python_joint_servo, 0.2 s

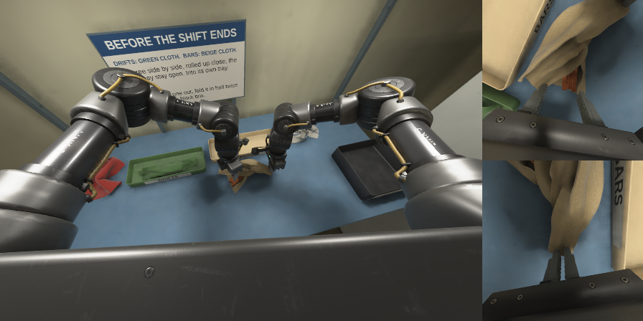R joints 82 20 -113 97 -66 -10 64, 483 -161 27, 0 0 -100, 98 19 0, 8. L joints 86 2 -111 96 -69 -6 124, 447 23 68, 0 0 -100, -86 -50 0, 58. Torso joints 837. Base. Head -3 57. Camera 120 -4 669, 54 -3 -84, -5 -100 0
right.servo_j([1.436, 0.355, -1.964, 1.687, -1.149, -0.174, 1.126])
right.gripper.move(0.008)
left.servo_j([1.508, 0.026, -1.936, 1.676, -1.210, -0.103, 2.171])
left.gripper.move(0.058)
torso.move(0.837)
base.move(0.000, 0.000, 0.000)
head.move(-0.051, 1.001)

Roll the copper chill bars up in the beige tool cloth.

right.servo_j([1.432, 0.353, -1.965, 1.682, -1.147, -0.178, 1.124])
right.gripper.move(0.009)
left.servo_j([1.498, 0.015, -1.924, 1.693, -1.227, -0.118, 2.261])
